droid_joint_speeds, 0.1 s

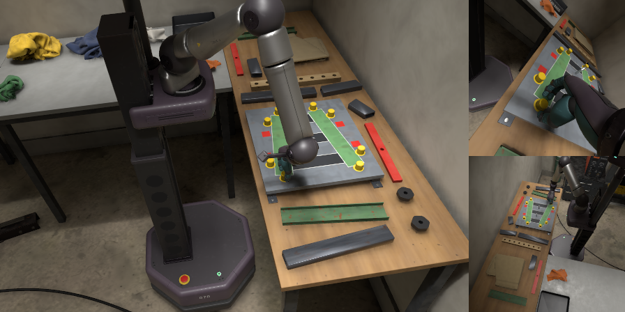R joints 44 58 -8 96 -145 -62 16, 342 -233 908, 0 0 -100, 4 100 0, 34, tips 15 22 124, 24 71 125, 6 71 125, -10 41 64, -22 40 58. Torso joints 828. Base. Camera 104 -1042 1804, 7 71 -70, 99 -15 -6

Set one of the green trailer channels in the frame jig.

[-0.02, 0.02, -0.09, -0.47, -0.02, -0.40, 0.26, 0.25, 0.000, -0.040, 0.000, 0.000, 0.040, 0.000, 0.000, 0.040, 0.000, 0.000, 0.000, 0.013, 0.000, 0.000, 0.000, -0.001, 0.000, 0.000, 0.00]
